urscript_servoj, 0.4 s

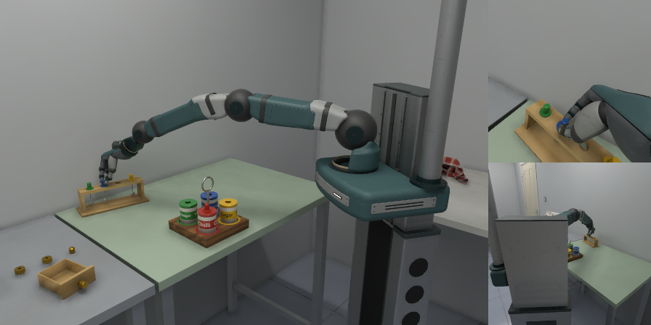R joints 32 75 39 20 32, 784 -410 102, 35 15 -92, 55 -83 7, 2, tips 15 34 124, 16 58 126, 6 43 71. Torso joints 701. Base. Camera 631 1031 614, -22 -92 -31, -97 24 0
servoj([0.5515, 1.3073, 0.6726, 0.3561, 0.5547])
rq_move(250)
set_thumb([0.015, 0.034, 0.124])
set_index([0.016, 0.058, 0.126])
set_middle([0.006, 0.043, 0.071])
set_torso([0.701])
set_base([0.000, 0.000, 0.0000])

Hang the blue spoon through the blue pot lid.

servoj([0.5517, 1.2827, 0.6810, 0.3763, 0.5608])
rq_move(254)
set_thumb([0.016, 0.040, 0.123])
set_index([0.017, 0.052, 0.124])
set_middle([0.007, 0.043, 0.068])
set_base([0.000, 0.000, -0.0002])
